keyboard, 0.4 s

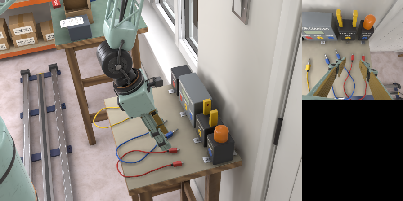R -25 875 850, 34 94 2, 10 -1 -99, 58. Camera 1758, -5 65 76, 100 7 0

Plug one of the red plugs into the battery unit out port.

> d4 f10 w1 x21
